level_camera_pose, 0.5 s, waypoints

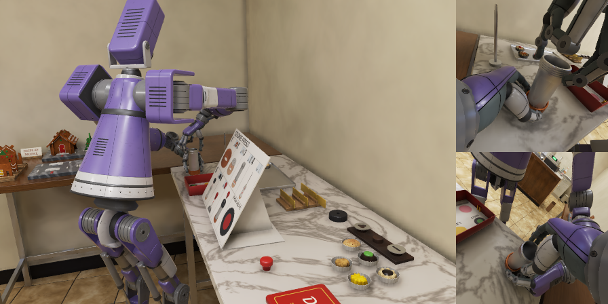R -182 444 1690, 0 100 0, -91 0 -42, 58, tips 15 10 124, 24 83 125, 6 83 125, -10 40 66. L -185 544 1697, 9 65 -76, -99 0 -12, 32, tips 15 -15 124, 15 -79 125, 6 -45 63, -10 -43 56. Base. Camera 559, -1 26 96, 100 4 0
R454611673500600500409500458058t500500500i500500500m500500500r500500500 L454636674509565424401500488032t500500500i500500500m500500500r500500500 B500500500

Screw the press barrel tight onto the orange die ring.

R454611672500600500494500400059i500501500 L454636674509565424401500488016t503469492i504531492m500500501r500500501
